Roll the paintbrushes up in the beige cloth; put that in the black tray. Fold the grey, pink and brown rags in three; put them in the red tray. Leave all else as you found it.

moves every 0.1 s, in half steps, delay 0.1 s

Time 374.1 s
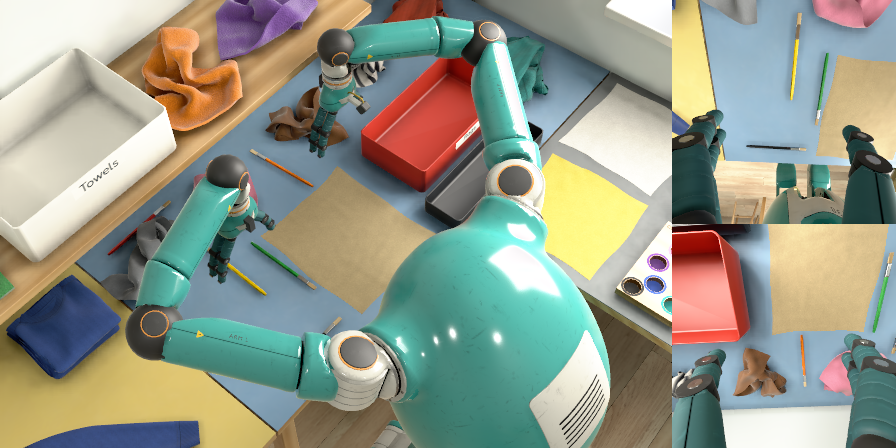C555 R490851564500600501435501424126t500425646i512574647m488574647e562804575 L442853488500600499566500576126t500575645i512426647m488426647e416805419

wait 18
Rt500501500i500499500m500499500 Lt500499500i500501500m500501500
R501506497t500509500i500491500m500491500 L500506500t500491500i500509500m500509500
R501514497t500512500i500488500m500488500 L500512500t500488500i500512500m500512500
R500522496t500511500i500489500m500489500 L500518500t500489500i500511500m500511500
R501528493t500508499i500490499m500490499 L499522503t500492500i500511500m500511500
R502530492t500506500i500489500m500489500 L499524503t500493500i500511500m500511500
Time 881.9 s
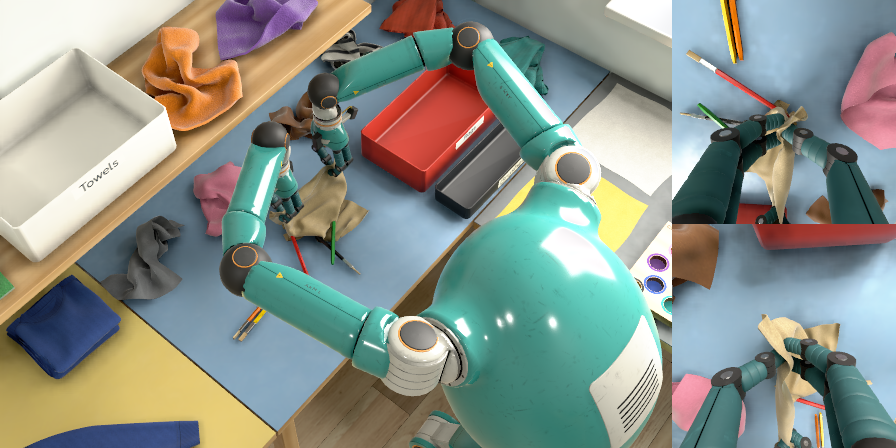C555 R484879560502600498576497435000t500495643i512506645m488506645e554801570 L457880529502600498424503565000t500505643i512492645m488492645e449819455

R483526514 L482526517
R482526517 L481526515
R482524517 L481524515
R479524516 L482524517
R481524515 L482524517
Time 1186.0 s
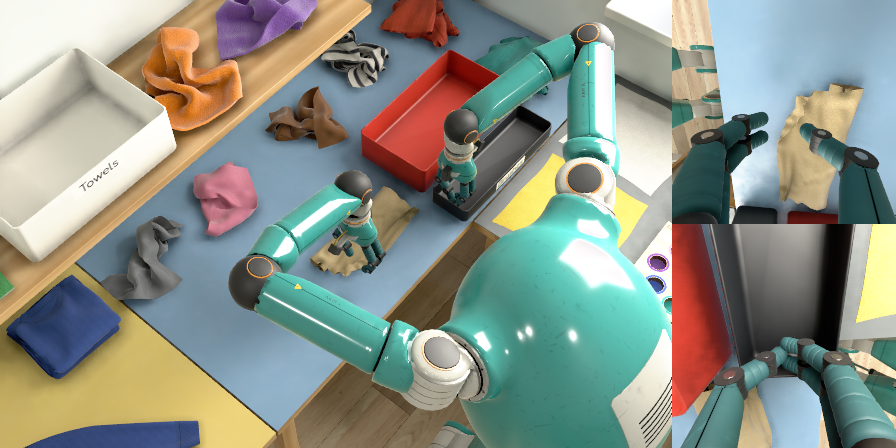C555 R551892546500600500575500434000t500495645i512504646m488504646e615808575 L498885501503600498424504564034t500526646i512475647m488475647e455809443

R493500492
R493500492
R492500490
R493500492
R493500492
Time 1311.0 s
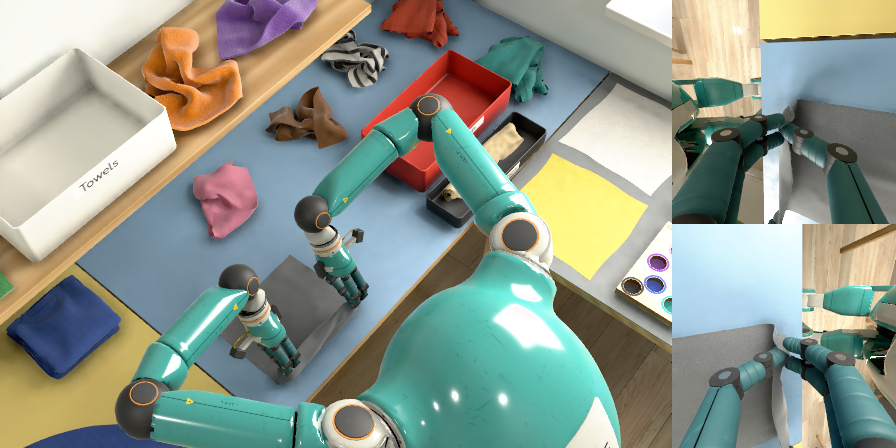C555 R493887481528593476570463439000t500493644i512507646m488507645e534818539 L459887443528593475430537561000t500506644i512493645m488494645e414816391

R486508512 L486508512
R485508510 L488508511
R485508510 L488508511
R488510511 L487510509
R490512510 L487512509
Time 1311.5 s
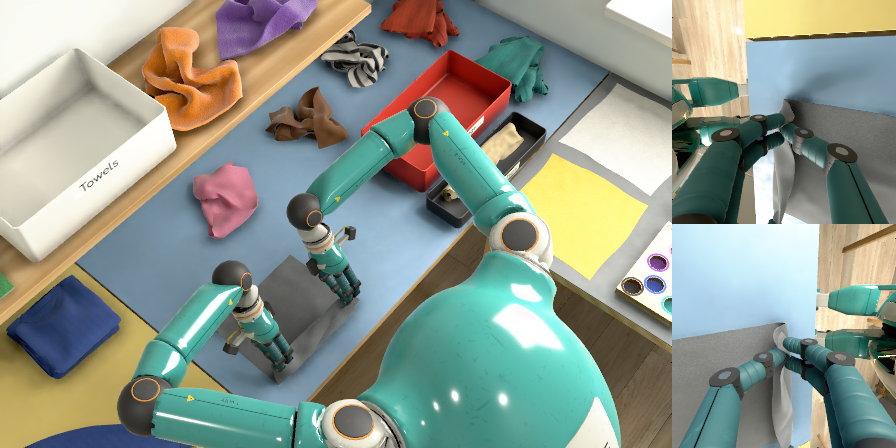C555 R489890484528593476570463439000t500493644i512507646m488507645e533820539 L456890446528593475430537561000t500506644i512493645m488494645e414817392

R489512508 L490512510
R490510508 L491510509
R494508506 L494506506
L496504502
hold
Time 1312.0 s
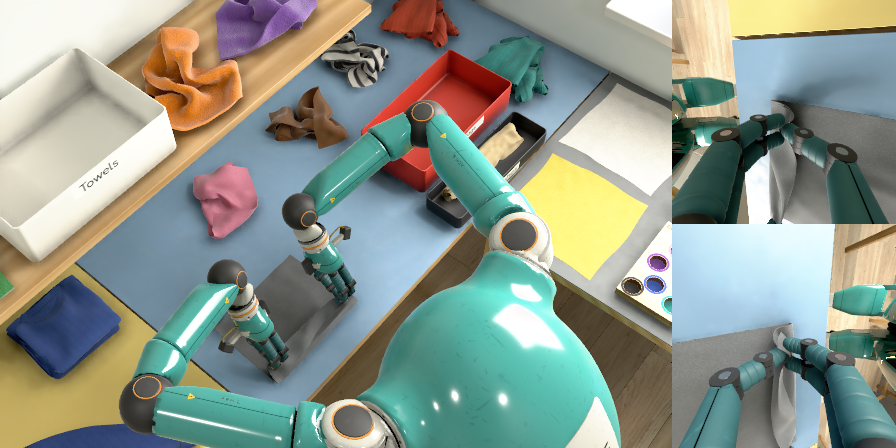C555 R488892486528593476570463439000t500493644i512507646m488507645e532821538 L454892447528593475430537561000t500506644i512493645m488494645e414819394

L500500500
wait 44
R498500501 Lm500505498
R498500501501500502500t500503499i500498498m500498499 L498502501503500501500t500498499i500502499m500502499
R498500501t500497501i500502500m500502501 Lt500504501i500498501m500497501
R497500504501500502500t500492502i500507501m500507502 L498502501501500502500t500508502i500494502m500493502
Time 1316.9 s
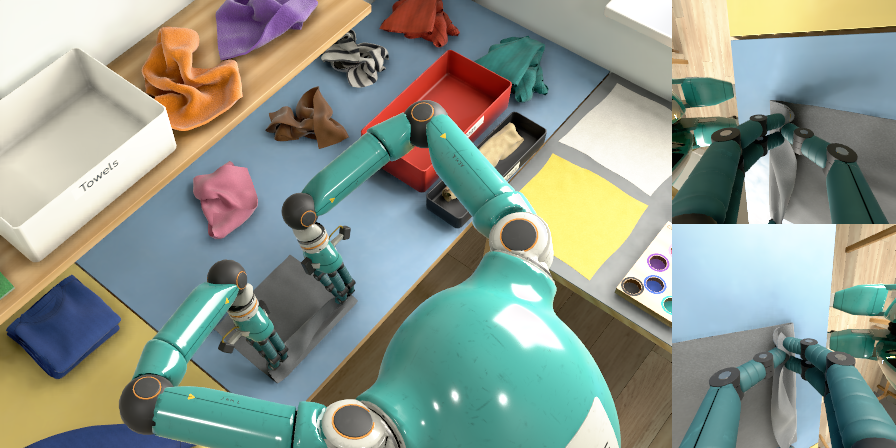C555 R487892486528593476571464439000t500493644i512508646m488507645e532821538 L454892448528593476430536561000t500506644i512493645m488493645e414819393

R497502504501500502500t500491502i500507501m500507501 L499500503501500502500t500509502i500492502m500492502
Rm500506501 Li500494501m500494501
R498502501501502502500t500496500i500504500m500504500 L500502500503500501500t500505500i500496500m500496500
Rt500498500 L498502501
R498500501501500502500 L498502501501500502500
